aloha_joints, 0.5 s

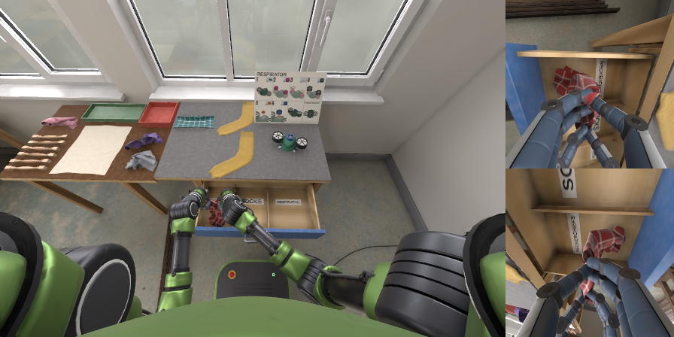R joints -50 -1 94 -33 -45 -114, 435 152 767, 19 36 -91, -97 -5 -22, 0, tips 0 -5 146, 12 4 147, -12 4 148. L joints 6 -21 115 16 -43 164, 439 224 771, 22 -7 -97, 97 -8 22, 0, tips 0 8 144, 12 -4 147, -12 -2 145. Torso joints 609. Base. Head 0 57. Camera 102 1 1601, 54 0 -84, 0 -100 0
[0.100, -0.374, 2.014, 0.271, -0.746, 2.867, 0.00, 0.000, 0.008, 0.144, 0.012, -0.004, 0.147, -0.012, -0.002, 0.145, -0.871, -0.013, 1.636, -0.581, -0.791, -1.993, 0.00, 0.000, -0.005, 0.146, 0.012, 0.004, 0.147, -0.012, 0.004, 0.148, 0.609, 0.000, 0.000, 0.000, 0.002, 0.999]

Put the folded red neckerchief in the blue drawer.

[0.094, -0.297, 1.841, 0.336, -0.599, 2.803, 0.00, 0.000, -0.016, 0.130, 0.012, 0.020, 0.135, -0.012, 0.016, 0.135, -0.817, 0.042, 1.460, -0.687, -0.625, -1.909, 0.00, 0.000, 0.009, 0.139, 0.012, -0.006, 0.142, -0.012, -0.010, 0.142, 0.609, 0.000, 0.000, 0.000, 0.002, 0.999]
